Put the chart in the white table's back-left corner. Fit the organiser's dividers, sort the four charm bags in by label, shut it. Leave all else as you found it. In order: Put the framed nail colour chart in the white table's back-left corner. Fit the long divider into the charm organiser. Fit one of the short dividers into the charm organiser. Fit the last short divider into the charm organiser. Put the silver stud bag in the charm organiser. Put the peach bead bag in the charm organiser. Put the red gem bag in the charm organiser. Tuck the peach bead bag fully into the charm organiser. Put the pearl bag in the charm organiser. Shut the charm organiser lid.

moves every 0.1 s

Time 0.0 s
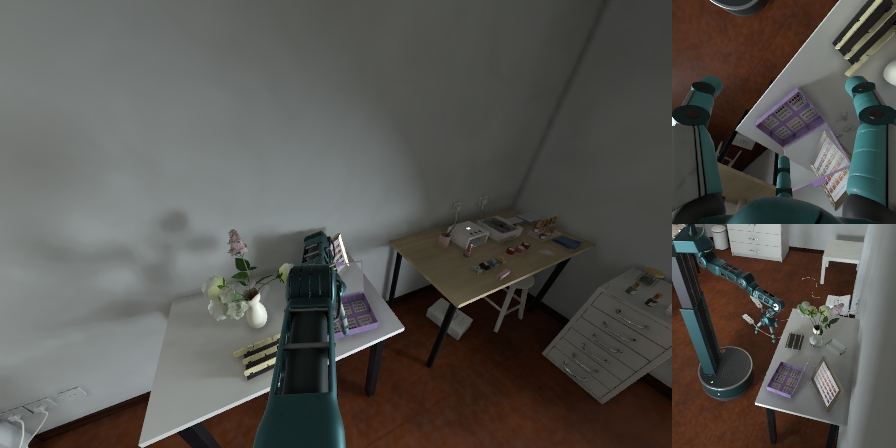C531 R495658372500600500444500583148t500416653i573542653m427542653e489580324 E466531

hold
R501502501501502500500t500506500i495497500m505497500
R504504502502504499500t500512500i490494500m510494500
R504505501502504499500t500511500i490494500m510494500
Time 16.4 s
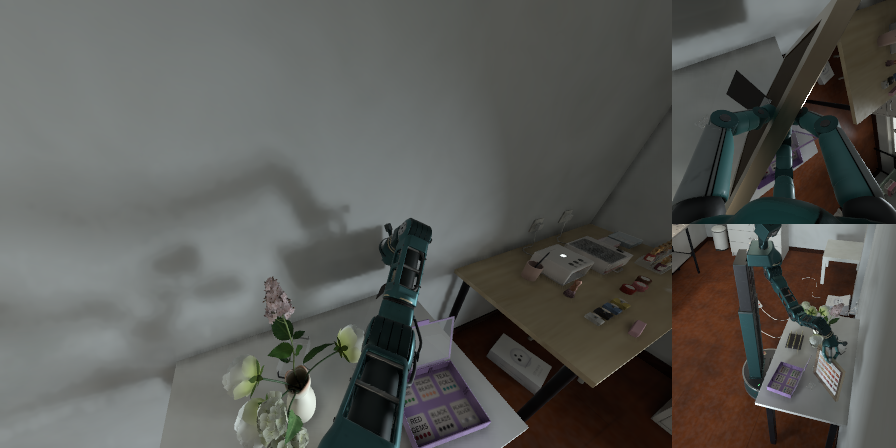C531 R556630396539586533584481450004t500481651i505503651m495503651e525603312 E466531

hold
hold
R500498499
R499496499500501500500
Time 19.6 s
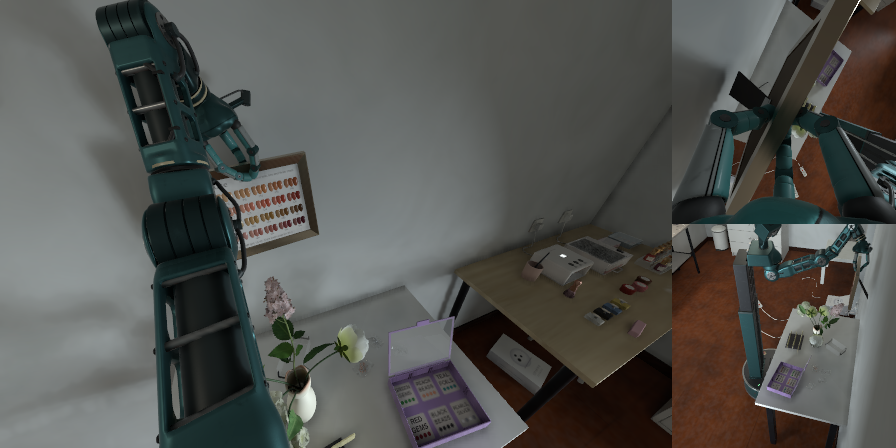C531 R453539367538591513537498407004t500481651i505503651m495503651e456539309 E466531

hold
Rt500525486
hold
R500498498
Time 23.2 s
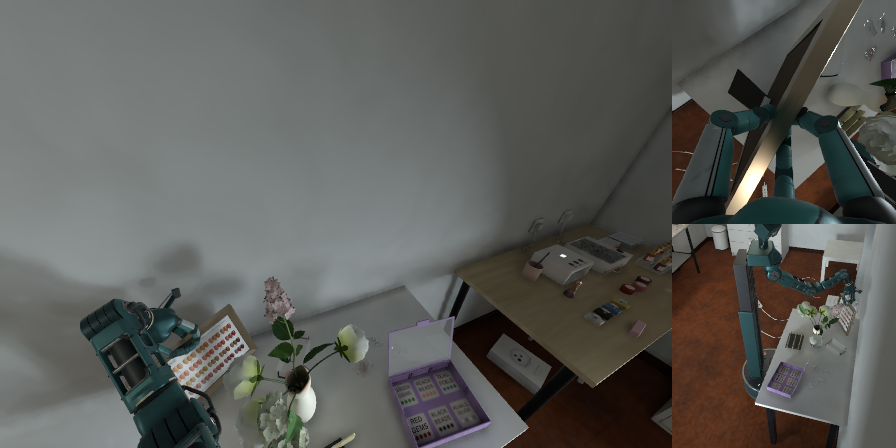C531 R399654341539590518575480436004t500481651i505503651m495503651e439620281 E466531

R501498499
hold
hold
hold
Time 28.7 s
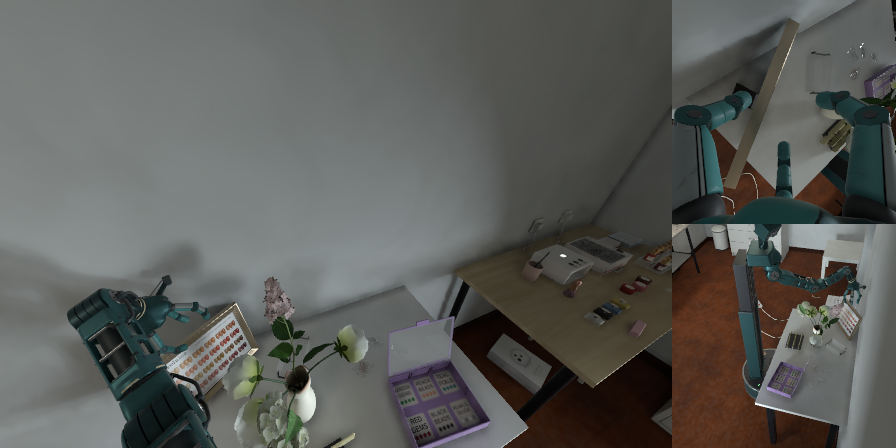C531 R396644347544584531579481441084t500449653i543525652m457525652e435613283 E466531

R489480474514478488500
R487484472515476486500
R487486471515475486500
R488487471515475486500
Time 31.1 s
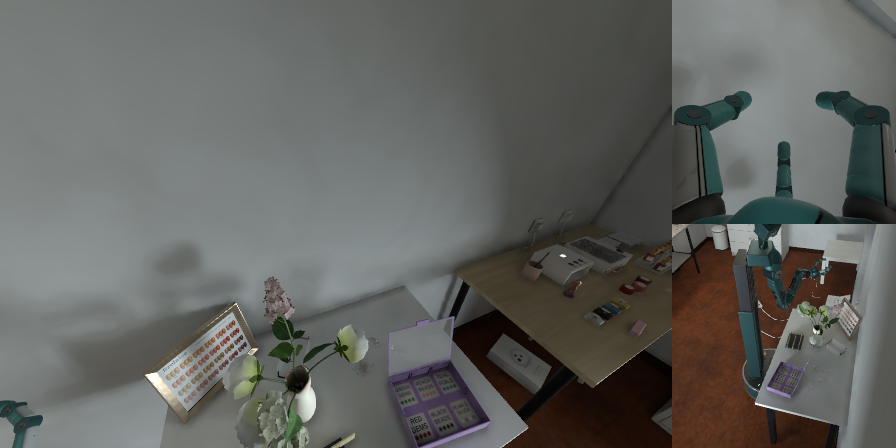C531 R370605273416469544534406499084t500449653i543525652m457525652e471653242 E466531

R496491477517486495500
R497493484512490497500
R498496492507495499500
hold
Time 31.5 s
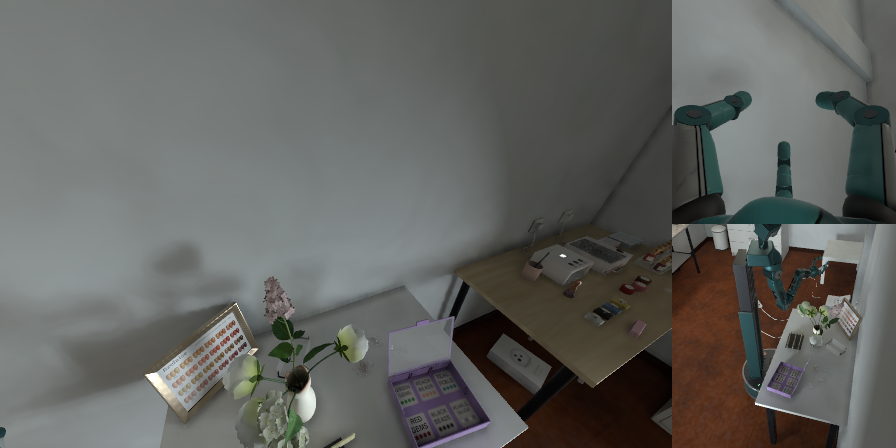C531 R369603266410466528532406488084t500449653i543525652m457525652e471653242 E466531

hold
hold
R500498500
R500493500e500493500
R500485500e500484500
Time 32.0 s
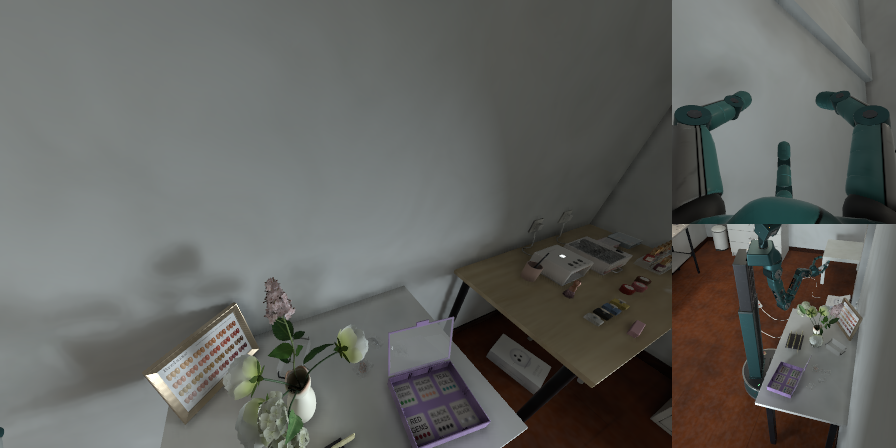C531 R368602266410466529532406488084t500449653i543525652m457525652e471654242 E466531

R500478500e499478501
R500473500e496477501
R500474500e496477501
R500477500e499478501
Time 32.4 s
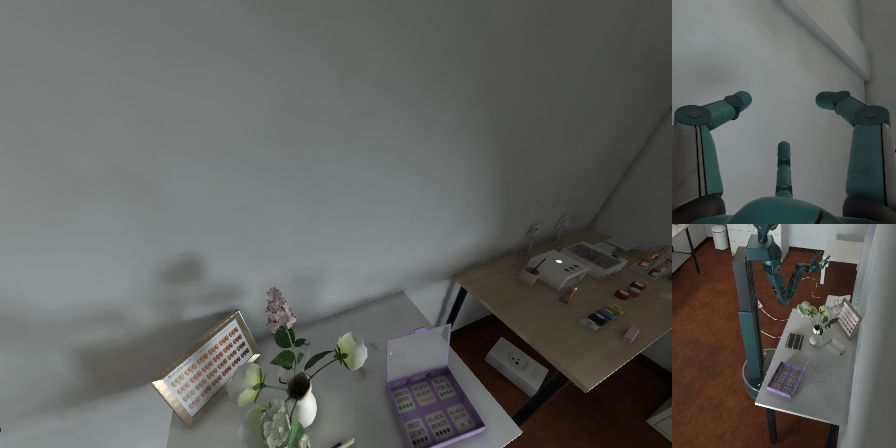C531 R368601266410466529532406488084t500449653i543525652m457525652e470654242 E466531

R500479500e500479500
R500479500e500479500
R500480500e500479500
R500480500e500479500
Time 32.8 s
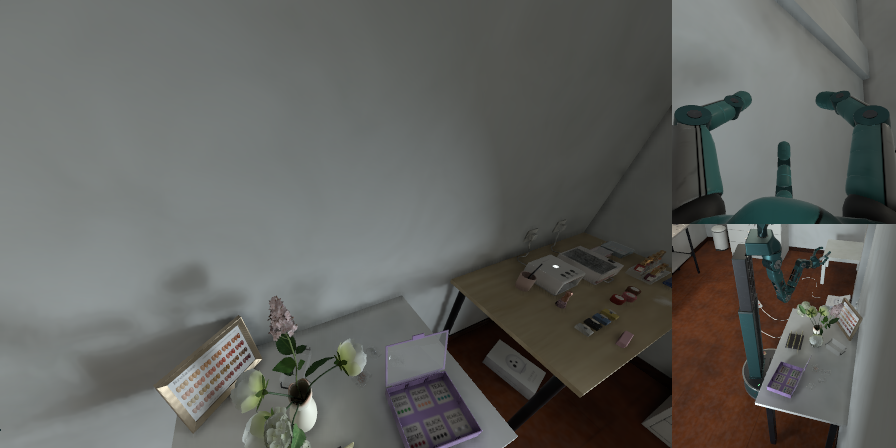C531 R368601266410466529532406488084t500449653i543525652m457525652e470654242 E466531

R500480500e501479500
R500483500e503479500
R500489500e506483500
hold
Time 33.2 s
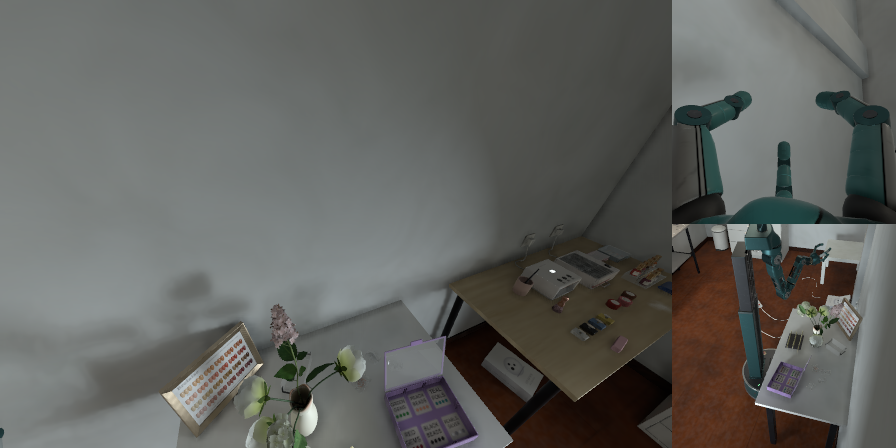C531 R368603266410466529532406488084t500449653i543525652m457525652e471654242 E466531

R501499500
hold
R500499500500499500500
hold
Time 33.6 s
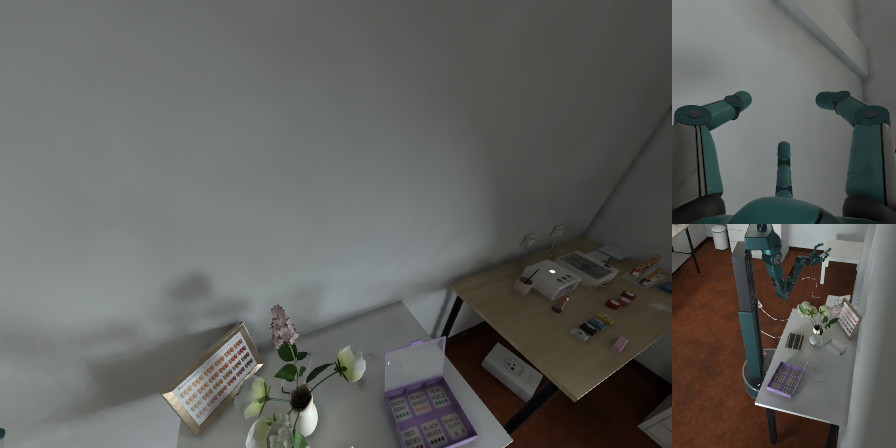C531 R368603266410466528532406489084t500449653i543525652m457525652e471653242 E466531

B498500498
B492500490
B482500476
R502498499 B471501460
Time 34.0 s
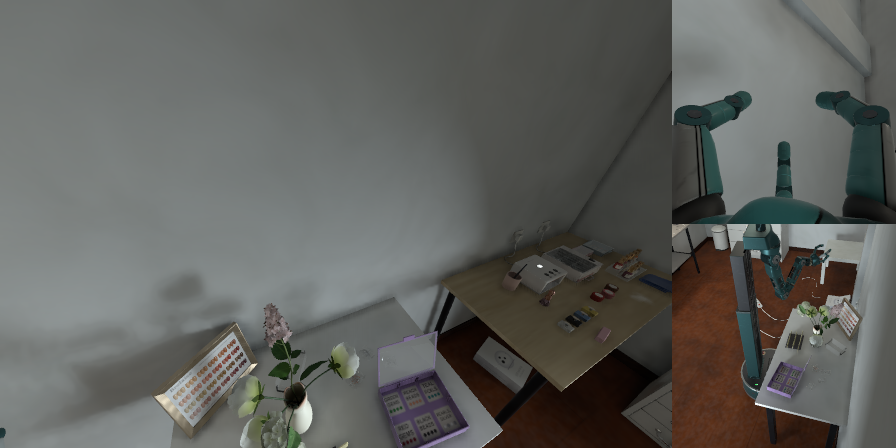C531 R369603266410467528531406489084t500449653i543525652m457525652e471653241 E467531

B461502447
R504497498500501500500 B453503437
B447503431
B444504426
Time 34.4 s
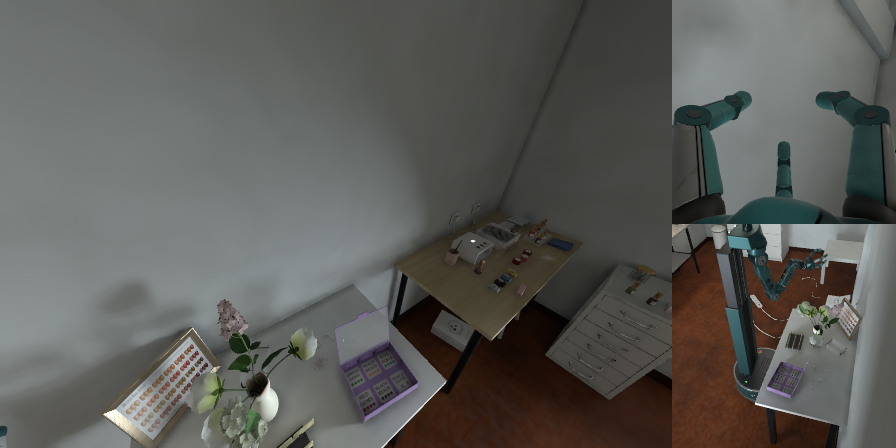C531 R368603267410466529532406489084t500449653i543525652m457525652e468653243 E466531

B442504423
B443504425
B446504430
B451503436
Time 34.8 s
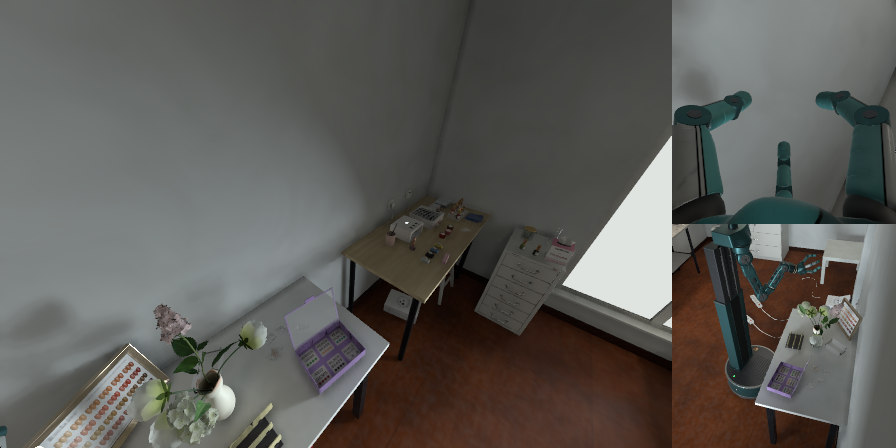C531 R368603267410466529532406488084t500449653i543525652m457525652e468653244 E466531

B458502446
B467502458
R497502501 B478501470
B489501486
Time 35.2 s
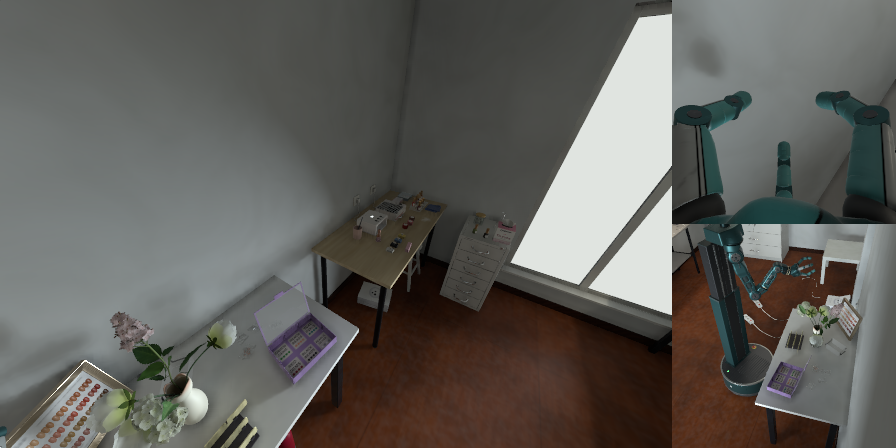C531 R368603267410466529532406488084t500449653i543525652m457525652e470653243 E466531

R497502502
hold
hold
R500499499
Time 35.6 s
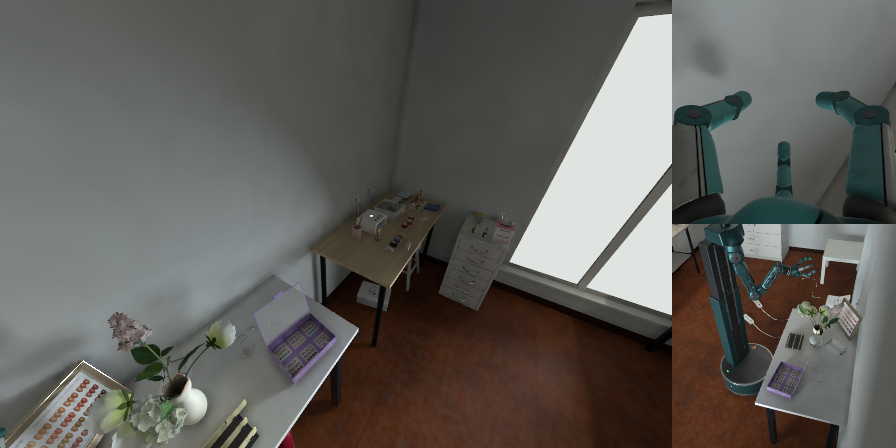C531 R369603266410467529531406489084t500449653i543525652m457525652e472653241 E467531

hold
hold
hold
hold
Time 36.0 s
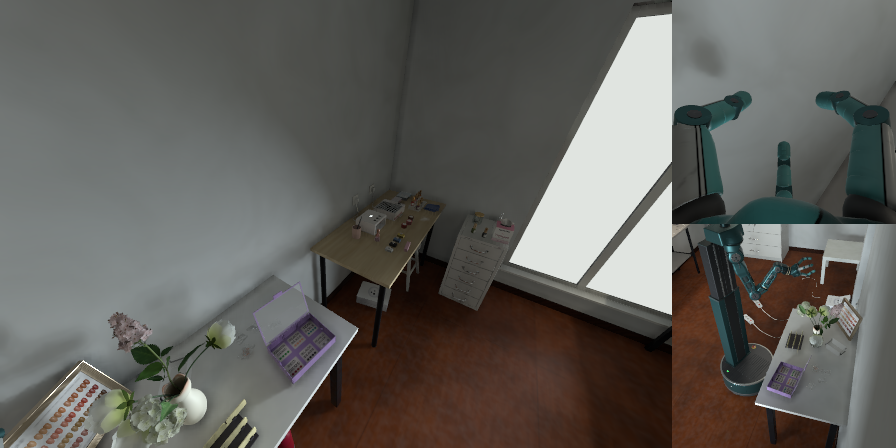C531 R368603266410467529531406488084t500449653i543525652m457525652e471653242 E466531

B500500500 E503501
E520507
E547518
E581530
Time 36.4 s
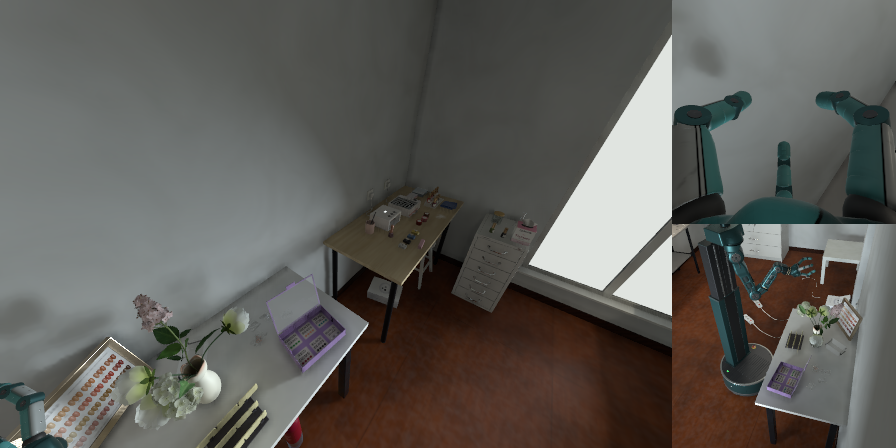C533 R373602280414467538530406485084t500449653i543525652m457525652e472652245 E472534

E613542
E638551
E652557
E654558
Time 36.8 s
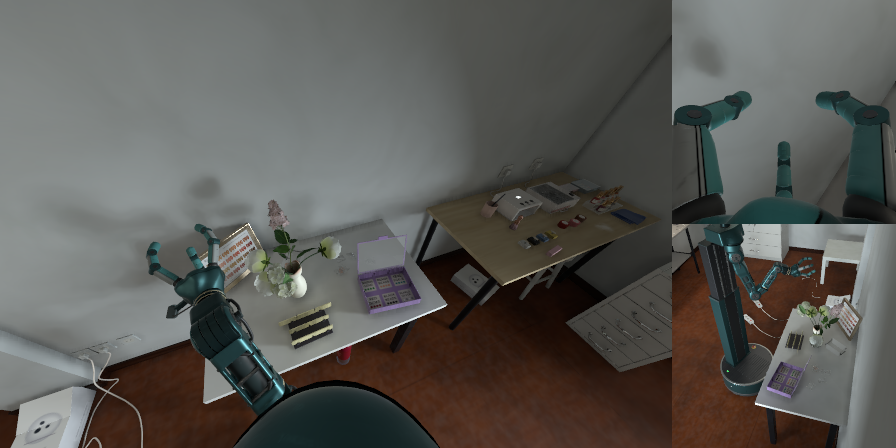C546 R421598343448467578517406472084t500449653i543525652m457525652e486648260 E505546

E644554
E624546
E594535
E559522
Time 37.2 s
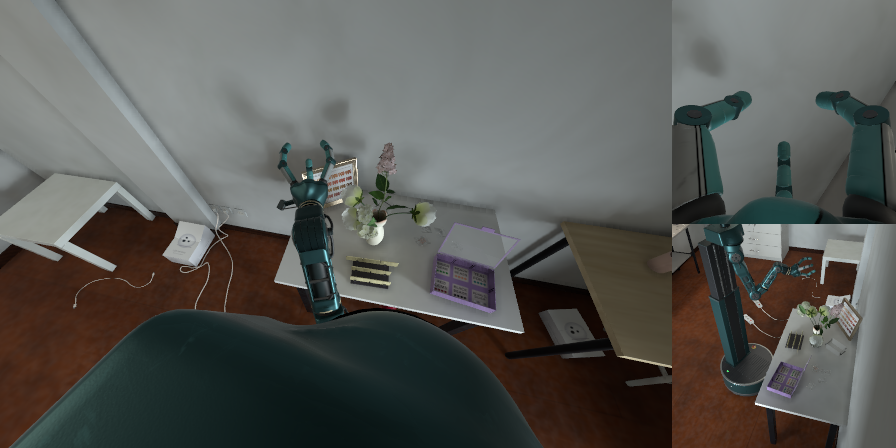C556 R486594371492467594501406467084t500449653i543525652m457525652e502645267 E534557

hold
hold
hold
hold
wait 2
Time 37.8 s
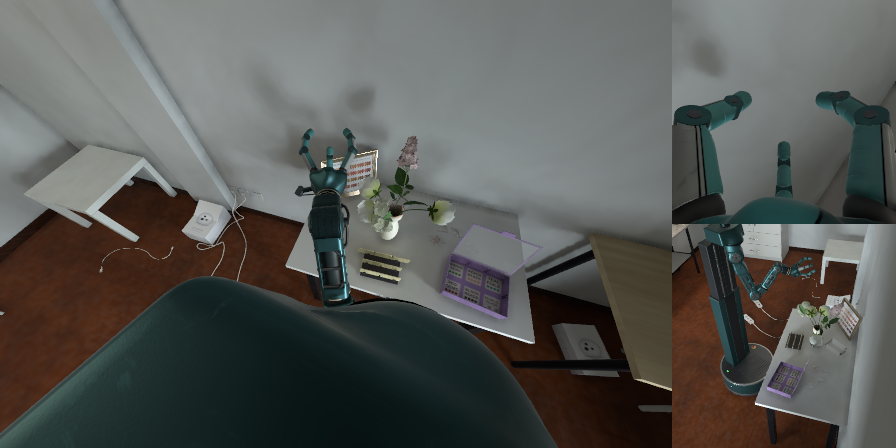C558 R495594372499467594499406467084t500449653i543525652m457525652e504644267 E538558

R510506497497501495500t500502500i498499500m502499500
R522514493494501490500t500508500i493496500m507496500
R536522489491501485500t500512500i490494500m510494500
R545527486488502481500t500512500i490494500m510494500
